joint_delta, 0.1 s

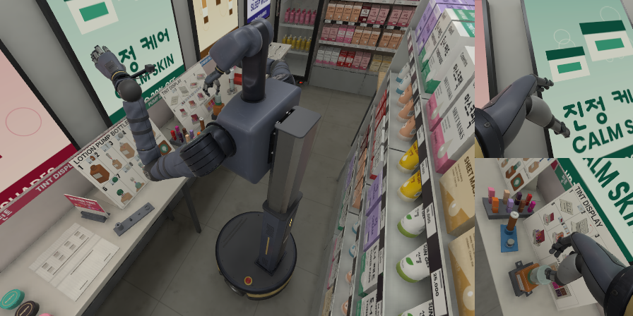R joints 66 61 -64 78 101 -62 -43, 593 -354 1008, 1 -1 -100, 62 78 0, 33, tips 15 24 123, 23 72 125, 7 72 125, -10 40 66, -22 39 60. L joints 48 8 -8 122 12 -66 29, 608 134 1368, 82 -41 -40, -50 -16 -85, 96, tips 15 12 123, 21 -106 124, 4 -106 125, -13 -107 122, -28 -104 102. Torso joints 763. Base. Camera -308 520 1731, 44 -53 -72, -79 -62 -3

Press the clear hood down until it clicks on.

R485494498485505510482504t499495501i500500500m500499500r500500500l501500499 L499500500500500500500500 B500500500
